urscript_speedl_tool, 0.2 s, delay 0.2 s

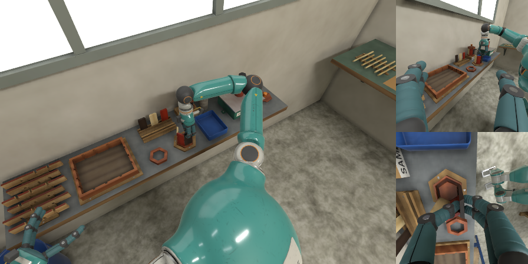R -48 824 647, 2 100 -5, 52 -5 -85, 1, tips 0 -10 144, 12 8 146, -12 8 147. L -420 686 199, 32 7 94, 94 4 -33, 126, tips 0 75 145, 12 -74 147, -12 -74 147. Base. Camera 937, 0 78 62, 100 0 0

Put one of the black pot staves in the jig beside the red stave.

speedl(in_tool([-0.002, -0.011, 0.008, -0.05, 0.01, -0.04]), a=5) # right
rq_move(255) # right
set_thumb([0.000, 0.000, 0.000]) # right
set_index([0.000, 0.000, 0.000]) # right
set_middle([0.000, 0.000, 0.000]) # right
speedl(in_tool([0.000, 0.000, 0.000, 0.00, 0.00, 0.00]), a=5) # left
rq_move(0) # left
set_thumb([0.000, 0.000, 0.000]) # left
set_index([0.000, 0.000, 0.000]) # left
set_middle([0.000, 0.000, 0.000]) # left
set_base([0.000, 0.000, 0.00])
